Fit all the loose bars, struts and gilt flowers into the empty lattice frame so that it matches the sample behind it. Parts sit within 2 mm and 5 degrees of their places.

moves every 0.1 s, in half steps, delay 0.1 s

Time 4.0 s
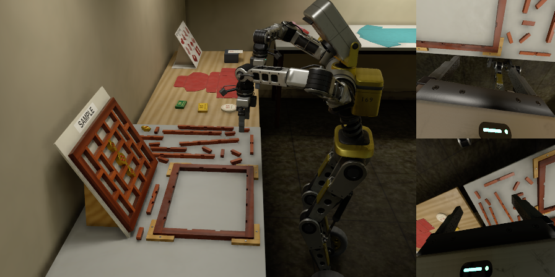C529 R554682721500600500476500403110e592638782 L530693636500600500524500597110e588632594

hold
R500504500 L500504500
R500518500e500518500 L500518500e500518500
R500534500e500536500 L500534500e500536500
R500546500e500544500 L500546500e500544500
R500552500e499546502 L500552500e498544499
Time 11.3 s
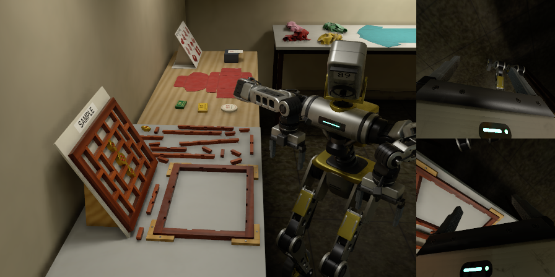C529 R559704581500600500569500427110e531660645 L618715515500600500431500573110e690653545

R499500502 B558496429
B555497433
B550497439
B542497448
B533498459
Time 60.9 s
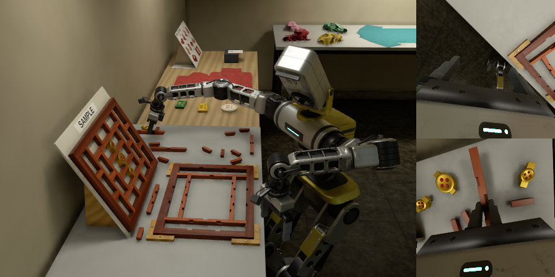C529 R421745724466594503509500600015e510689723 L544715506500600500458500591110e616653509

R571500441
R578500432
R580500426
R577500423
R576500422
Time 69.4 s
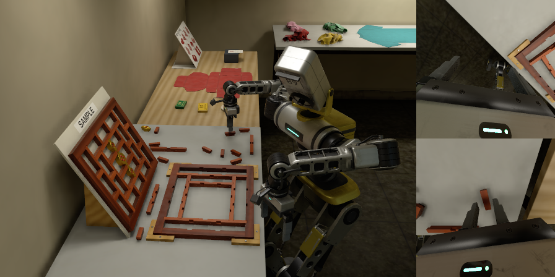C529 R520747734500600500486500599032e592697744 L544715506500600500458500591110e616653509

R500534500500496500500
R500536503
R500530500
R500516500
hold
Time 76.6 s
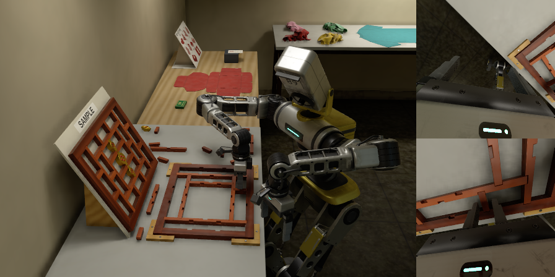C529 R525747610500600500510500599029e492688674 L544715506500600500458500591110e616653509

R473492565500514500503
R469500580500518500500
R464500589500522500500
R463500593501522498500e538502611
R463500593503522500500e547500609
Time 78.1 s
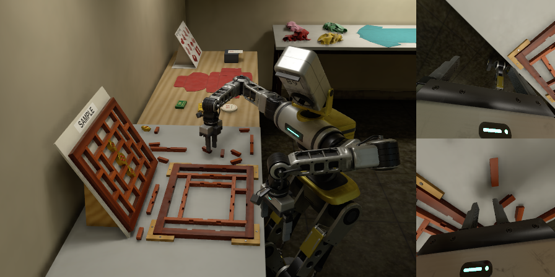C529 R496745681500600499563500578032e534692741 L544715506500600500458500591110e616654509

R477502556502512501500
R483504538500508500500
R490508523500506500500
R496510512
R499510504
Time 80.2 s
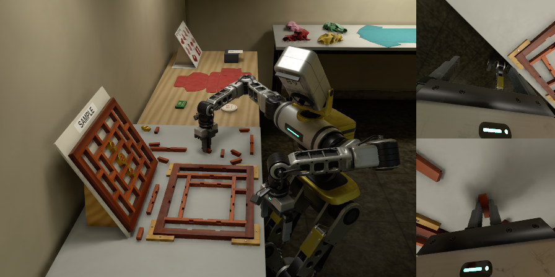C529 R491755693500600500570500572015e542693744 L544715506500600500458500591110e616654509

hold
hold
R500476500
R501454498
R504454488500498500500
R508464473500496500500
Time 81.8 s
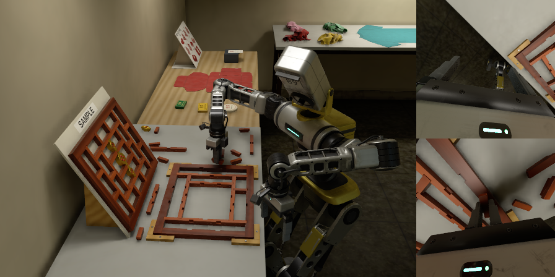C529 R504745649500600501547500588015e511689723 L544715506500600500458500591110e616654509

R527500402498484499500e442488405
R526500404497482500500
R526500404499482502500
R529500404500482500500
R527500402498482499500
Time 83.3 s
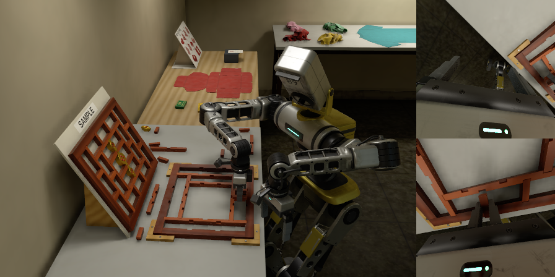C529 R523745584500600500509500600015e496687651 L544715506500600500458500591110e616653509

R498506499
R500504500
R500502500
hold
R500502500
hold
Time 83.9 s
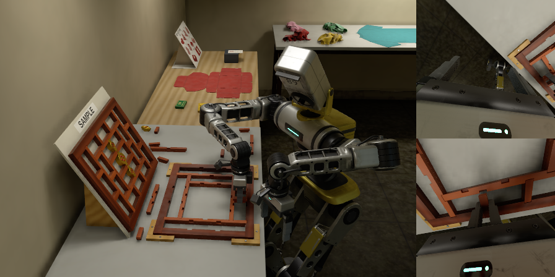C529 R523747583500600500509500600015e496688650 L544715506500600500458500591110e616654509

hold
hold
R500508500
R500516500
R502520501e500502500
R502520501
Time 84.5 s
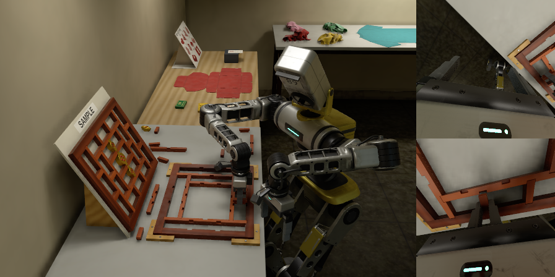C529 R523748583500600500509500600015e496689650 L544715506500600500458500591110e616654509

R500520500
R500520500
R500518500
R500514500
hold
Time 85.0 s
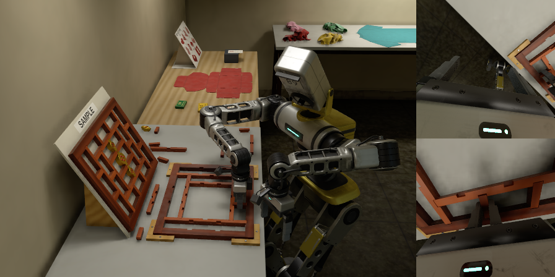C529 R523754584500600500509500600015e496691650 L544715506500600500458500591110e616654509

hold
R500502500500500500514
hold
hold
hold
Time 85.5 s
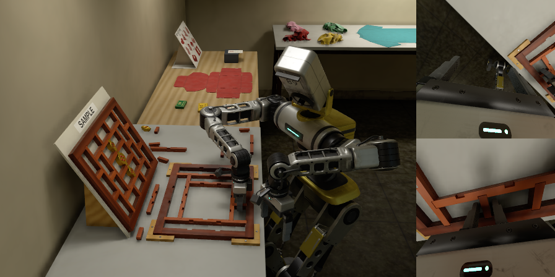C529 R523755584500600500509500600029e496692650 L544715506500600500458500591110e616654509

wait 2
R500478500
R499456502
R491452511
R482462524
R467478540500498500500
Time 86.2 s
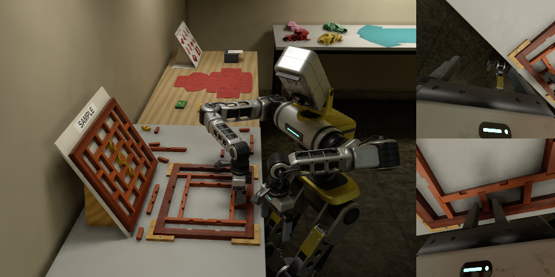C529 R522747585500600500509500600029e496688652 L544715506500600500458500591110e616654509

R455492559500496500500
R444498573500496500500
R438500581501496498500
R435502584501496498500
R436502587500496500500
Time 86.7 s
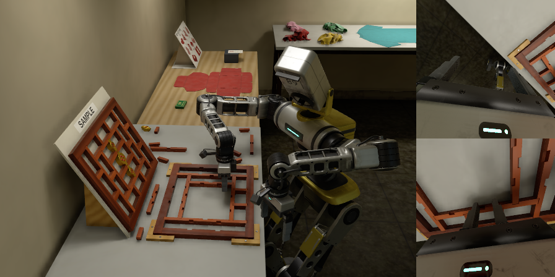C529 R507745603500600500505500600029e492687671 L544715506500600500458500591110e616654509

R436500587502496501500
R435500584502496501500
R435500584500496500500
R434500585500496500500e526498578
R434500585502496501500
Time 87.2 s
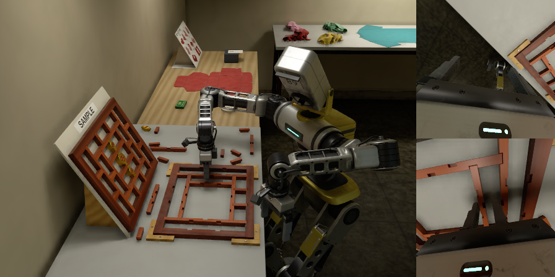C529 R489745627500600499502501600029e496688697 L544715506500600500458500591110e616654509

R434500585502496501500
R434500585
R435500584500496500500
R435500584
R435500584502496501500
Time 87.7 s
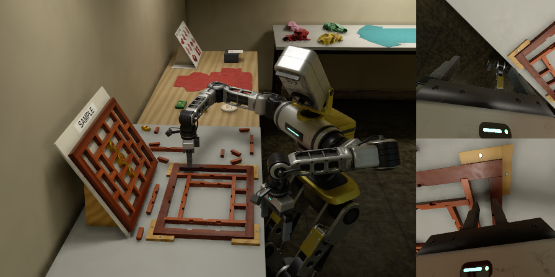C529 R471745651500600500498500600029e504689714 L544715506500600500458500591110e616654509

R434500585502496501500
R434500585500496500500
R435500584500496500500e512496514
R435500584502496501500e507496508
R435500584502496501500e501496498
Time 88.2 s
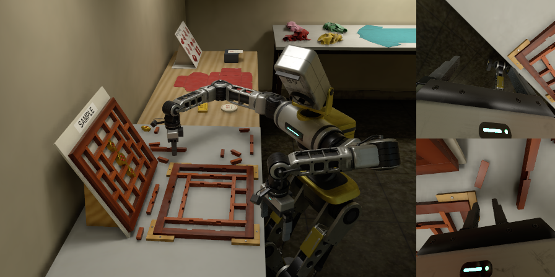C529 R453745674501600500494500600029e508690720 L544715506500600500458500591110e616653509

R434500585502496501500
R432498584500494503500
R436500582
R441502576500496500500
R448500564
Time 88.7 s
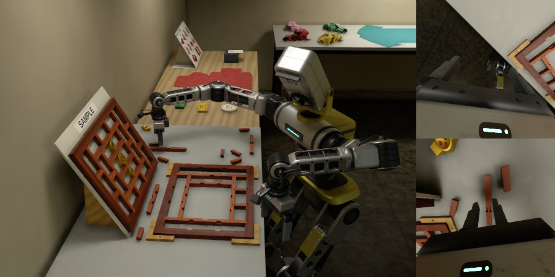C529 R435745698500600499490501600029e506690717 L544715506500600500458500591110e616654509

R462502546502498501500
R473504532
R483508519502498501500
R490512510
R496510505
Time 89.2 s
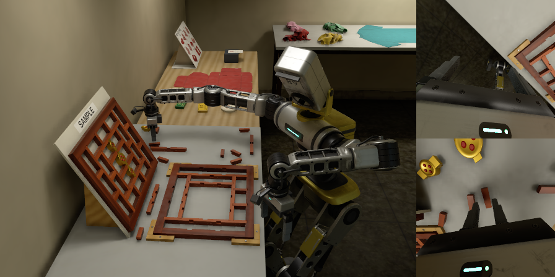C529 R427746708500600500488500599029e500691707 L544715506500600500458500591110e616654509

R499508502
hold
hold
hold
R500516500
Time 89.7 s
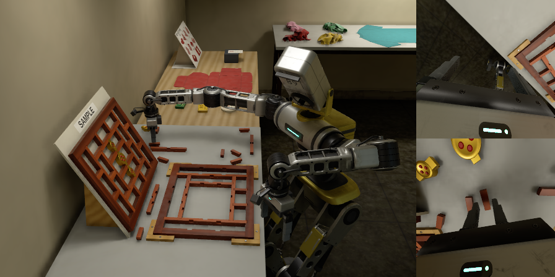C529 R427747708500600500488500599029e499691706 L544715506500600500458500591110e616654509

R500532500
R500538500
R500530500
R500516500
R500506500
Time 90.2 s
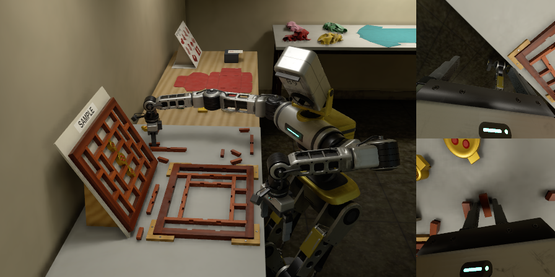C529 R427755708500600500488500599029e499694705 L544715506500600500458500591110e616654509

hold
R500500500500500500471
hold
hold
hold
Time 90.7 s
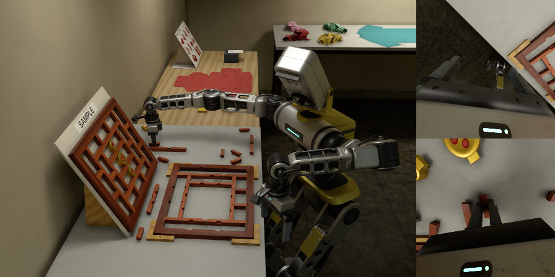C529 R427755708500600500488500599015e499695705 L544715506500600500458500591110e616654509

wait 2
R500476500
R501454498
R509452492
R519464479500502500500
R534478463
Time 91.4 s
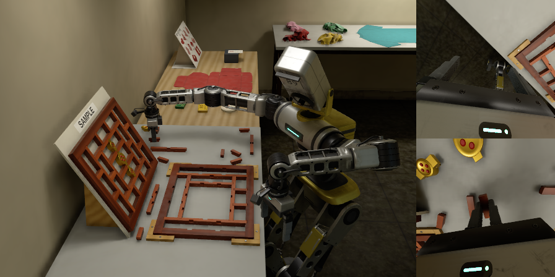C529 R428747707500600500488500599015e500691707 L544715506500600500458500591110e616654509

R549490447500504500500
R560498432
R564500421498504499500
R563500415498506499500
R560500412500506497500e505496506
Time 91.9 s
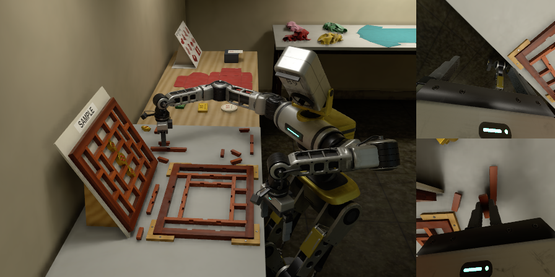C529 R443744689499600501492499600015e508690720 L544715506500600500458500591110e616654509

R555502409500504497500e498494496
R549502407498504499500e490496487
R545502406498506499500e483496477
R540500402
R534500400498504499500
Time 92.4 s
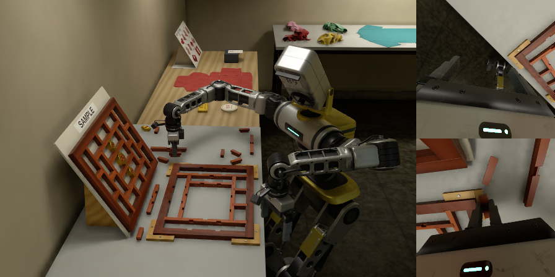C529 R457745664500600500497500600015e507689718 L544715506500600500458500591110e616653509

R530500399500506500500
R525500398500506500500
R519500396
R512500396498504499500
R508500398500506500500
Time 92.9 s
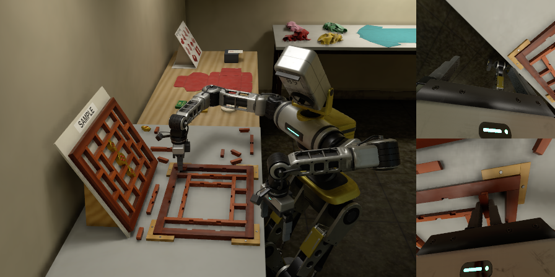C529 R464745636500600500501500600015e498689702 L544715506500600500458500591110e616653509

R504500397e479492413
R499500396499504502500
R492500395499506502500
R488500397
R488500407500504500500
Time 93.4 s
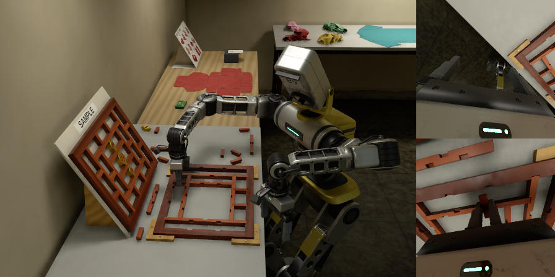C529 R464745607500600501506499600015e492688676 L544715506500600500458500591110e616653509

R487500422
R487500442499502502500
R489500459499502502500
R493504477
R497508488
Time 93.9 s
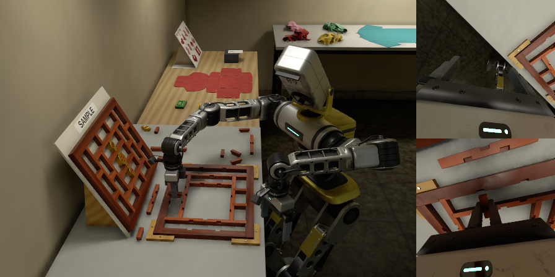C529 R461745590500600501509499600015e495689654 L544715506500600500458500591110e616653509

R498508496
R498506499
R498504499
R500504500
hold
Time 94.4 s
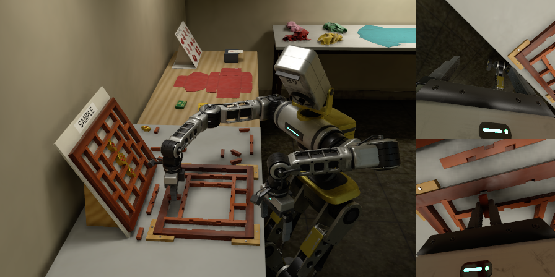C529 R461747589500600500509500600015e496690652 L544715506500600500458500591110e616653509

hold
hold
R500510500
R502518501
R502522501
R500520500
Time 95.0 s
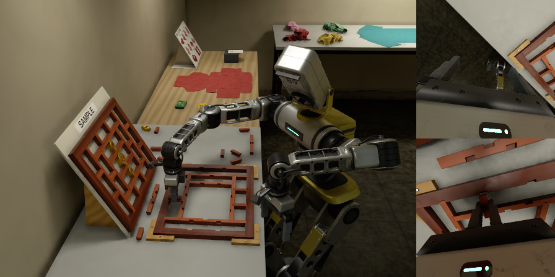C529 R461749589500600500509500600015e495691652 L544715506500600500458500591110e616653509

R500520500
R500518500
R500516500
R500514500
R500508500
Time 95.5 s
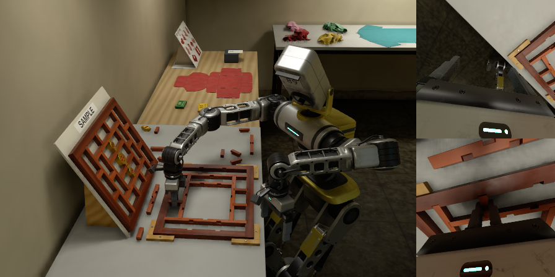C529 R461754589500600500509500600015e496693652 L544715506500600500458500591110e616653509

R500504500
hold
hold
R500504500500500500514
hold
hold
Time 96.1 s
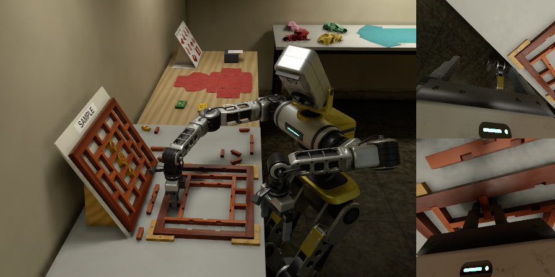C529 R461755589500600500509500600029e496694652 L544715506500600500458500591110e616653509

hold
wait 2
R500476500
R500454503
R502452514500502500500
R504462531502504501500
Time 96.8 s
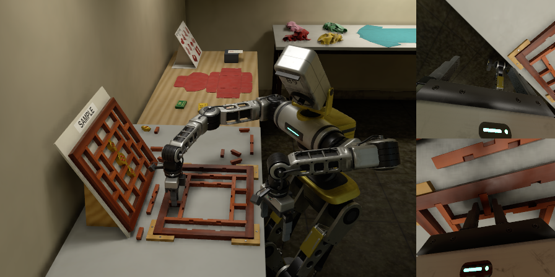C529 R461750589500600500509500600029e495692653 L544715506500600500458500591110e616653509

R505478552500508503500
R507490573499512504503
R503498594501514506500
R499500606502516504500
R494500609502516504500
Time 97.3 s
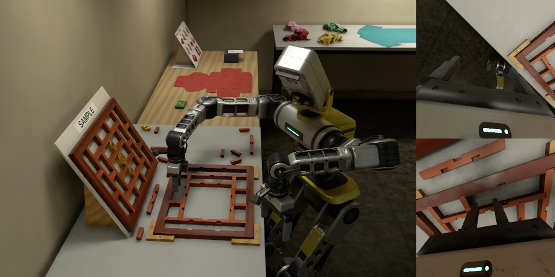C529 R462745606496600500517500598032e492688672 L544715506500600500458500591110e616653509

R488500610502516504500
R484500609504516505500
R478500607502516507500
R471500604502516507500e527494574
R465502602504516505500
